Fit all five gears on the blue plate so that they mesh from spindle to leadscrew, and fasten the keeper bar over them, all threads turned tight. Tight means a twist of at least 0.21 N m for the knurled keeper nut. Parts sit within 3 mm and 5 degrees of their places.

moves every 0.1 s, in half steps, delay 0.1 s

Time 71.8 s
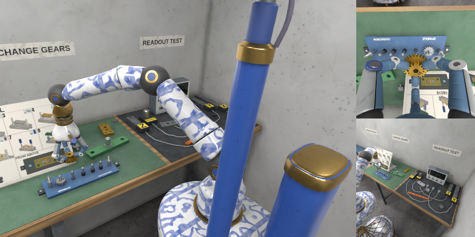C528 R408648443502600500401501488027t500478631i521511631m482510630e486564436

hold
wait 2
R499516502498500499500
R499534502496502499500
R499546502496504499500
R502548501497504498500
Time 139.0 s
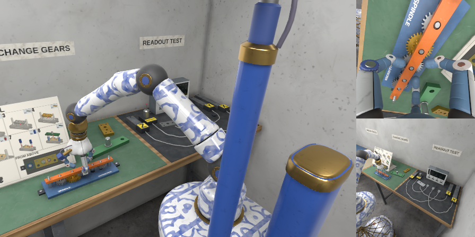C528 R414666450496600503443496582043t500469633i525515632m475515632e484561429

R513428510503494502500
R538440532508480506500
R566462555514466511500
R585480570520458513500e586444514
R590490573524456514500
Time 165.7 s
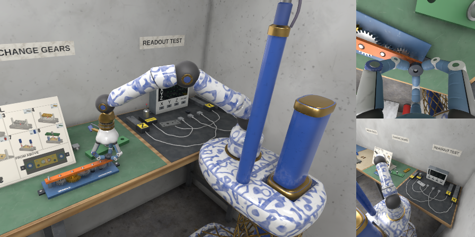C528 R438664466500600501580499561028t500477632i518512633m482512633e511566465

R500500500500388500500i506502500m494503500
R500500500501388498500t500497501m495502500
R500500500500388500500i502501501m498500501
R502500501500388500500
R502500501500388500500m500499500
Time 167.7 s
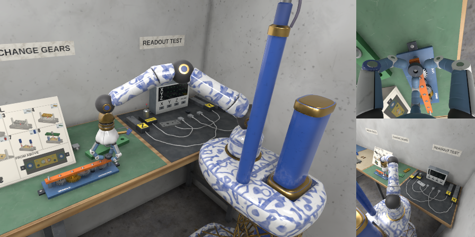C528 R438665466500600501498501400039t500472633i524514633m476514632e509572491

R500500500500390500500
R500500500500390500500
R502500501500388500500
R500500500500388500500
R500500500502388501500e497524523
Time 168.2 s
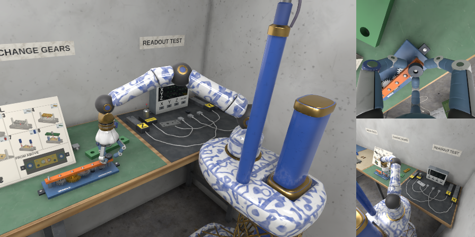C528 R437665466501600500584500445039t500472633i524514633m476514632e508576496

R500500500502390501500
R502500501500396500500
R500498500500434500500
R500500500500474500500
hold
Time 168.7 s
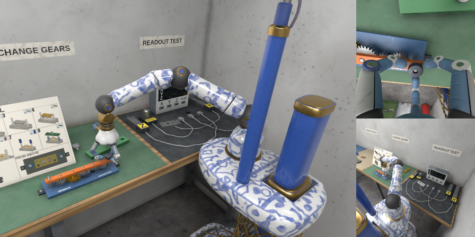C528 R437665466500600500595499530039t500472633i524514633m476514632e508581500

hold
Rt500503500i497498500m502499500
R500500500500502500500t500505500i496497500m504498500
Ri496497500
Rt500504500i495497500m504498500
R500498500500502500500t500503500i495498500m504498500
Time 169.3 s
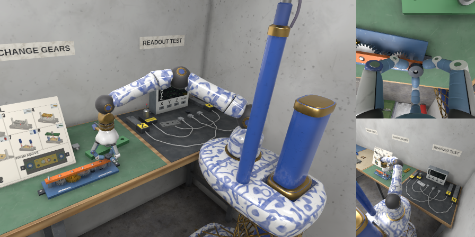C528 R437665466500600500595500531032t500476633i521512633m479512632e508581500

R500498500500510500500t500503500i495498500m504498500
R500498500500546500500t500503500i500500499m499500500
R501500498500586500500t500503497i493496495m506496496
R501500498500606500500t500508494i486493490m513492491e500488490
R500498500500612500500t500511492i481490486m518489487
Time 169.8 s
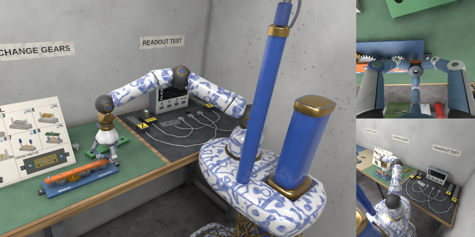C528 R437665466500600501600500500027t500479633i519510633m481511633e508580499

R500498500500612500500
R500498500500612500500m515491489
R500496500499612502500i482492488
R500496500499612502500
R500496500500612500500
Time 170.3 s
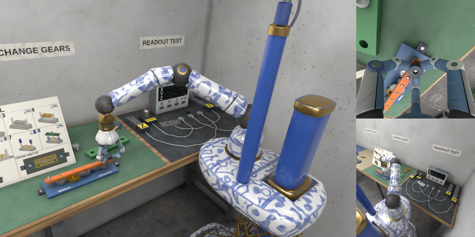C528 R438665466501600500553500415023t500480631i518508632m483510631e508576495

R500496500500612500500
R500496500500612500500
R500496500500612500500e502490484
R500496500500612500500
R500496500500610500500
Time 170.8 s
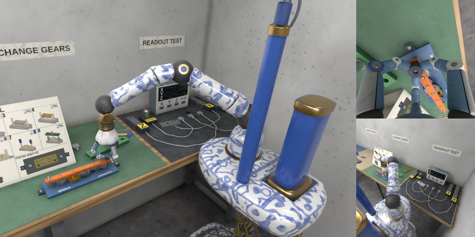C528 R438665466501600501456501410023t500480631i518508632m483510631e509572490

R500496500500610500500
R500496500499612502500
R500496500499612502500
R500496500500612500500i482494488
R500496500500612500500
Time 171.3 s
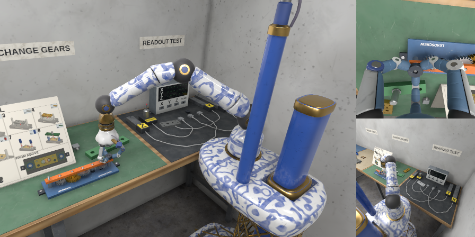C528 R438665466500600500401500489023t500480631i517508632m483510631e510569484

R500494500500612500500
R500494500500612500500
R500496500500612500500
R500496500499612502500
R500494500500612500500
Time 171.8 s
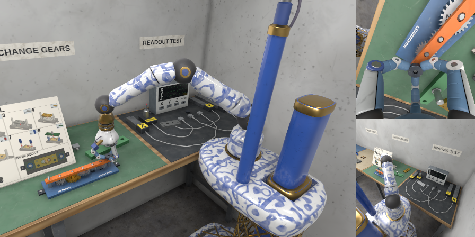C528 R438665466501600501438500578023t500480631i517509632m483509632e510567477

R500494500500612500500
R500494500500610500500
R500494500500610500500
R500494500500612500500e503498480
R500494500500612500500
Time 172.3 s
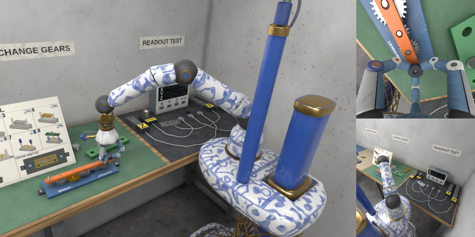C528 R438665466501600500533499594023t500480631i517509632m483510632e511566470

R500494500500612500500
R501494498500612500500
R501494498500604500500
R498494499500566500500
R498494499502526501500
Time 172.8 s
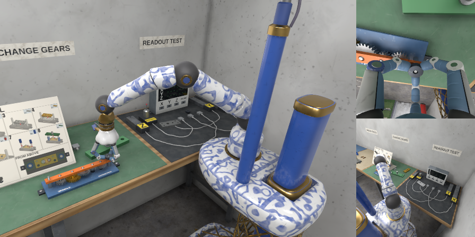C528 R438665466501600500597499524023t500481631i517509632m483510632e511567464

hold
hold
Rt500507495i486493491m512493491e501502493
R500494500500490500500t500502499i495498498m505497498e501502488
R501494498500456500500t500499500i500500501m500500501e499500494
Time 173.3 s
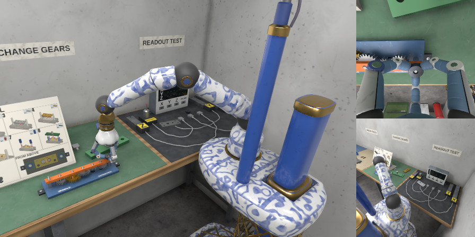C528 R438665466500600501599500512023t500481631i517510632m483510632e511567462

R501496498500420500500t500499500i501500500m499500500
R500498500501400498500t500498500i501500499m499501499
R502500501501398498500t500498499i501500498m499501498
R502500501500398500500t500494500i504502498m496503499
R502500501500398500500i505503499m495503499
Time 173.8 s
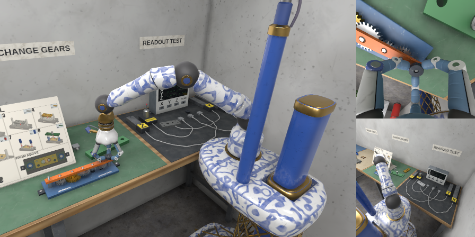C528 R437665466501600501571499570029t500478632i519511633m480511632e511567464

R500500500500398500500m496502501
R500502500500398500500t500498501
R502500501500398500500m500500501
R502500501500398500500
R500500500500400500500
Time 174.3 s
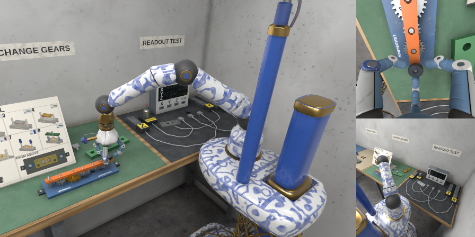C528 R438665466501600501487499599040t500473633i524514632m476514633e511566471

R500500500500400500500
R500500500500398500500
R502500501500404500500
R500500500500440500500
R500500500500478500500
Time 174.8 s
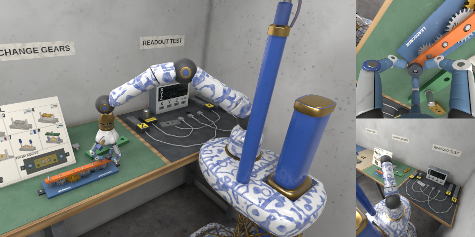C528 R438665466500600500414500551039t500472633i524514632m476514633e510567477

hold
hold
Rt500506500i496498501m505498500
hold
Ri496498500m505497500
R500498500500502500500t500503500i495497500m504497500
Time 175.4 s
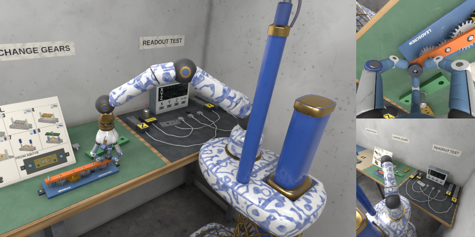C528 R437665466500600500409500542033t500477633i522513633m479512633e510567477

Rt500498500i495497500m504497500
R500500500m500499500
Rt500500499i499499499m501499499
R502500501500508500500t500509495i489494492m512493492
R498500503500538500500t500516491i482489485m520489485
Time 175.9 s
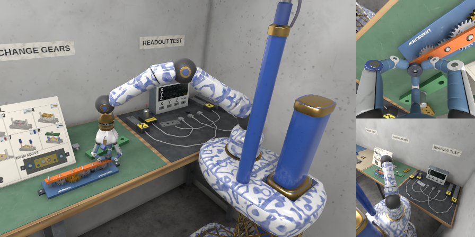C528 R437665466500600500410500543028t500476633i518510633m481511633e510567477

R495498506500572500500t500513493i483490487m518490487
R494498511500590500500t500514491i481490486m518488485
R494498513500594500500t500517489i480490484m519487483
R498496516500594500500t500519487i478490482m521486481
R502496514502594501500t500522485i477489480m523486478
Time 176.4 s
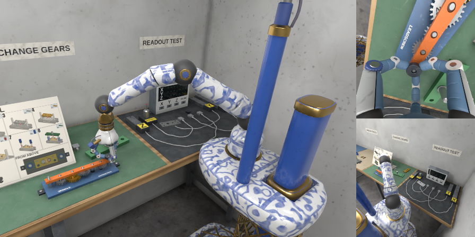C528 R437666467501600500449500586023t500477632i516507631m485509631e510567474

R504496511502594501500m522486479
R507496511500590500500i477489481
R507496511500576500500m521484480
R507496511502560501500
R507496511502552501500
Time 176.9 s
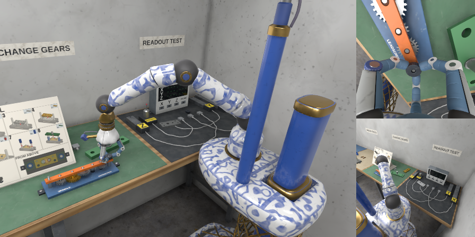C528 R438665467501600500525500597022t500477632i515507631m486510631e511566468

R508498509500550500500
R508498509500548500500
R509496507501548498500i477490481m519483481
R508496506501550498500
R508498506500550500500
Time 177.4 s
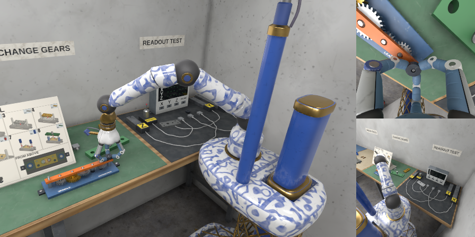C528 R439665467500600500564500577022t500476633i516505631m488510631e512565465

R509496505500550500500
R509496505501550498500t500523483i475493481m516481482
R509496505501550498500
R510496503500548500500
R509496505500532500500i473496481m514479482
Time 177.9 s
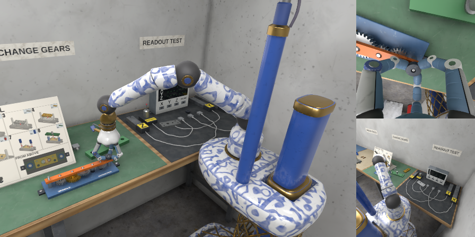C528 R439665467500600501590500543022t500476633i518503631m489511631e512565462

hold
R508498506501506498500
Rt500523482i471498480m513478482
hold
Rt500518488i476496484m513484486
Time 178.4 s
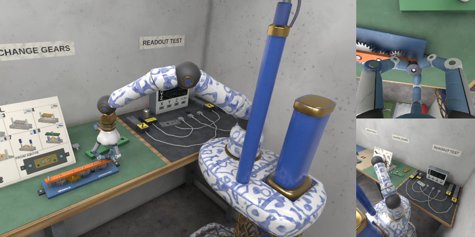C528 R439665466500600501595500531022t500476633i519502631m489510631e512566460

R499496502t500507496i491499496m505494496
R490496500t500499500i500500501m501501500
R490498500i501500500m500501500
Rt500498500i501500499m500499499
R496500499t500497500i502500499m500498499
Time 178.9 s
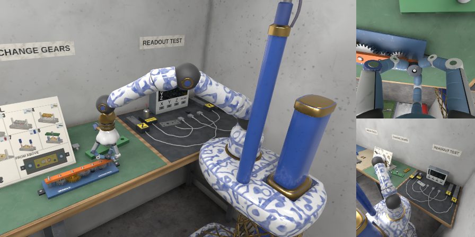C528 R438665467501600501595499530027t500475633i520503632m487514632e512567460

Rt500495500i505504500m495499499
Rt500494500i508508500m489502499
Rt500497500i505510500m488502499
Rt500499500i501508501m490501500
Rt500501500m496499501
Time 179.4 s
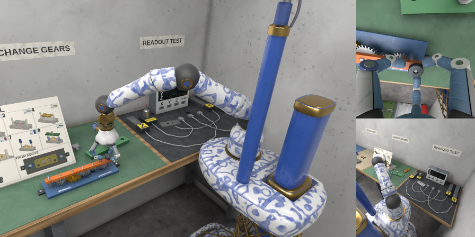C528 R437665466500600501596499529041t500469633i526510632m478515631e511567460

R500494500m500499501
R502474501500498500500t500501500
R505450507499496502500
R519438528503488510500
R538440555506476518500
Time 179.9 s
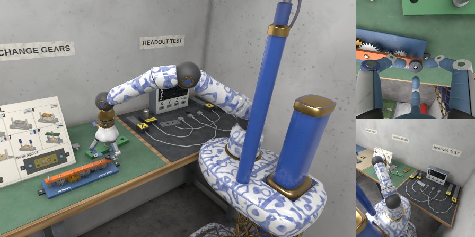C528 R438660467500600501595500531043t500471633i525514633m475515632e513565461

R559460584512464527500
R571482604517456534500
R576494613520454533500
R576498613523454529500
R576500613528456522500
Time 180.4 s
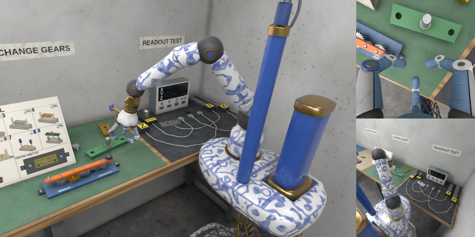C528 R451651489474596507578516560043t500471633i525514633m475515632e533543470

R576500613530456513500
R573498614532456505500
R572500615532458498500
R572500612532460492500
R572500612533460488500
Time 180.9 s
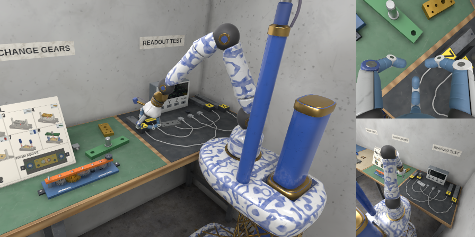C528 R471651518459590517546504589042t500471633i525514633m475515632e548534486

R573500614532460482500
R571500614532460479500
R571500614533460478500
R572500612531462476500e527506547
R572500612525462474500e532510556
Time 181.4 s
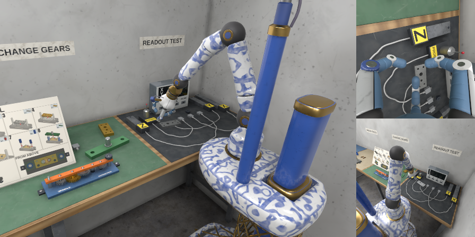C528 R489651548464589527509474596042t500471633i525514633m475515632e556534497

R572500615521460473500e536514561
R571502617512458471500e540520569
R572502615506458469500e543528577
R571502617498456468500
R569502616490454467500
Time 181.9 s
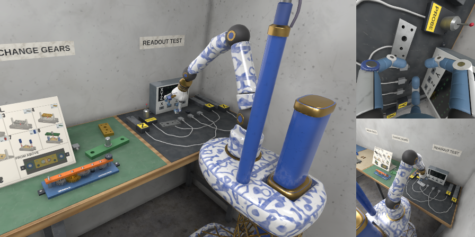C528 R508651577475592529466463587042t500471633i525514633m475515632e566538515

R569506616483454466500
R568510614479454468500
R563522611477454471500
R556538597477460477500
R534552560487474484500
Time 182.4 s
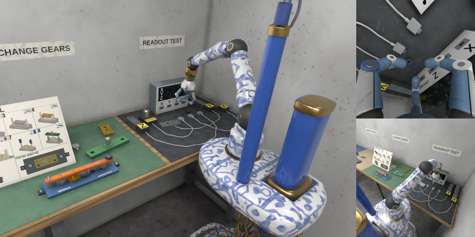C528 R527654606494600506426491567042t500471633i525514633m475515632e573559540

R513556523495490493500
R500534503
R497512500
hold
hold
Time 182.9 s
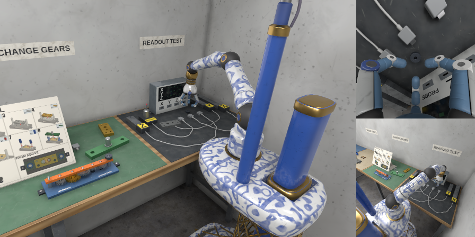C528 R532664614500600499419501558042t500471633i525514633m475515632e570572549

hold
hold
hold
R501520498t500502500i498499499m501499500
R501540498501500498500t500504498i495497497m504497498
R500550497t500501500i499500500m501499500
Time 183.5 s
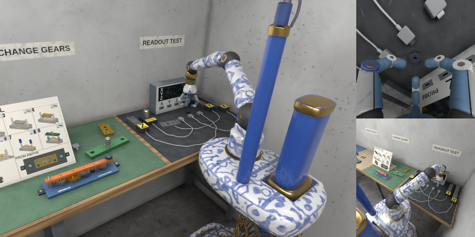C528 R532665614500600499419501558042t500471633i525514633m475515632e570573549

R500546497
R501540498
R502532501
R500520500
hold
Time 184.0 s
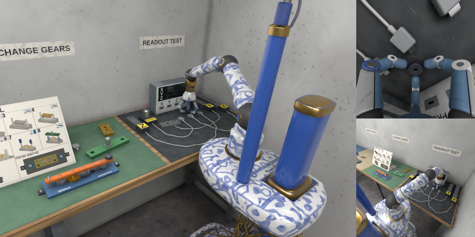C528 R532677613501600500419501558039t500472632i524514633m476514632e569577551

hold
hold
Rt500505500i496497500m504498500
hold
Ri496497500
Rt500503500i495498500m504498500
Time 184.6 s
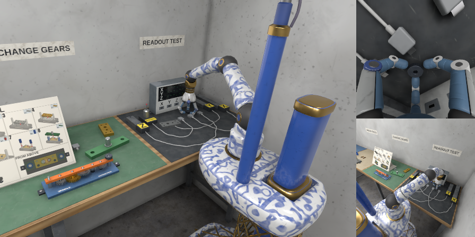C528 R532678613501600500419501558033t500476632i522512633m478513632e569578551

Rt500503500i495498500m504498500
Ri495498500m504498500
Rt500499500i499499499m500499500
Rt500502498i495497496m505497497
Rt500506495i490494492m510494493
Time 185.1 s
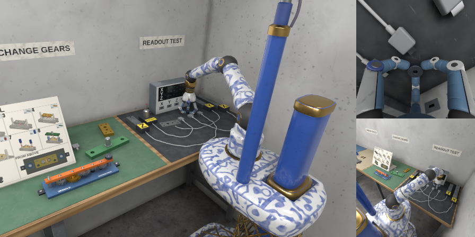C528 R532678613501600500419501558026t500478633i517510633m482511633e569578551

Rt500510494i487493491m513493491
Rt500509495
Rt500508496m511494493
R500496500i489493493
R500476500
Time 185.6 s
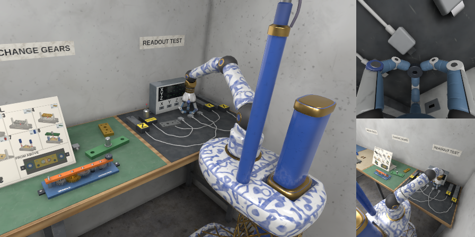C528 R532678613501600500419501558023t500479631i516509631m483510631e569578551

R498452499500498500500
R495430491502492501500
R489424479500484503500
R476442450501462506500e522444472
R460466425504440508500e528444468
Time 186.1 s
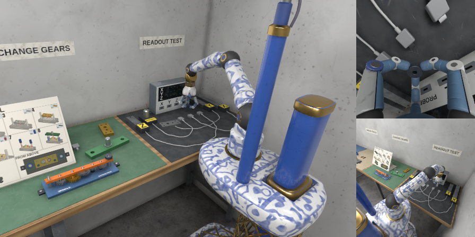C528 R530665612500600501415500553023t500479631i516509631m483509631e570570547

R451482410507428511500
R446488404508424509500
R447490402508422509500
R447490402511422509500
R446490404513424510500
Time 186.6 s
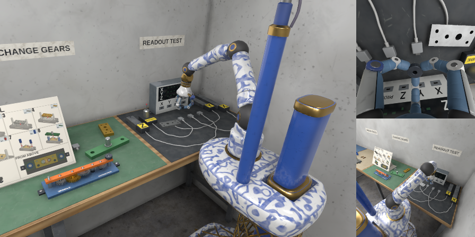C528 R517659589490599504401491493023t500479631i516509631m483509631e576556539

R446490404514424508500
R446490404515424507500
R447490402518424506500e503480480
R447490402521424506500
R447490405521424506500
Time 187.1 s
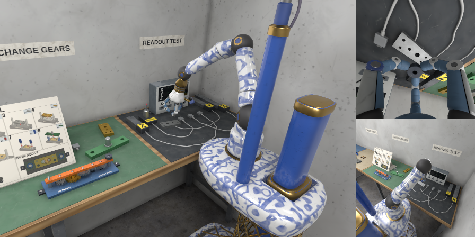C528 R503657564479598507429490430023t500479631i516509631m483509631e577549531

R446490404523426506500
R446490404525426504500
R446488404526426505500
R447490405528428504500
R447490405529430502500
